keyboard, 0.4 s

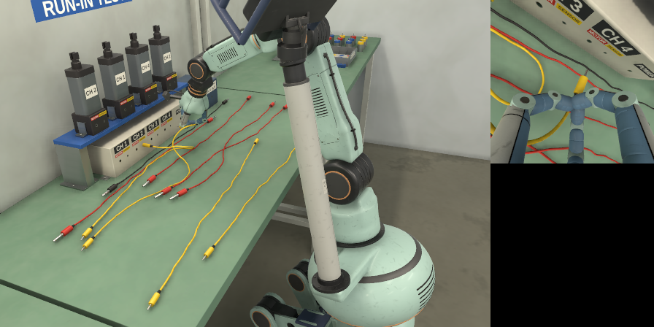R -208 560 1305, -30 90 33, 42 -18 89, 0, tips 0 -5 132, 8 3 131, -1 9 132. Base. Camera 631, -1 48 88, 100 3 0

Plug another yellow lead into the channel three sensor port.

> a31 f19 s34 i6 q17 j2 thumb 0 1 -1 index -1 0 0
